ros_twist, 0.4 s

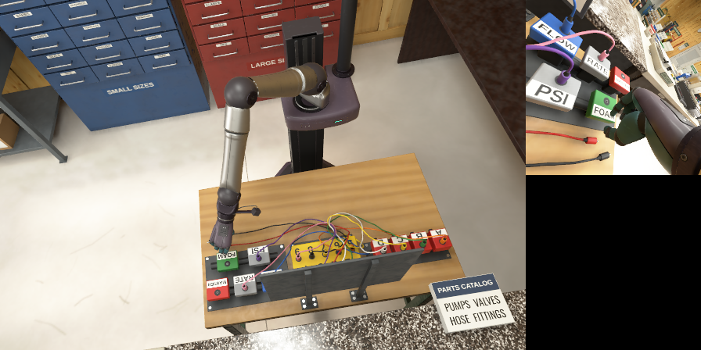R 517 -404 107, -5 -19 -98, 96 -29 1, 11, tips 15 28 124, 15 66 126, 6 44 75, -10 40 66, -21 39 59. Base. Camera 1012 -174 1408, -51 -4 -86, 12 99 -12

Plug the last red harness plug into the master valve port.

twist: {linear: {x: -0.060, y: -0.004, z: -0.081}, angular: {x: -0.76, y: 0.09, z: 0.54}}
gripper: {position: 0.012}
thumb: {thumb_x: 0.000, thumb_y: 0.000, thumb_z: 0.000}
index: {index_x: 0.000, index_y: 0.000, index_z: 0.000}
middle: {middle_x: 0.000, middle_y: 0.000, middle_z: 0.000}
ring: {ring_x: 0.000, ring_y: 0.000, ring_z: 0.000}
little: {little_x: 0.000, little_y: 0.000, little_z: 0.000}
cmd_vel: {linear: {x: 0.000, y: 0.000}, angular: {z: 0.000}}
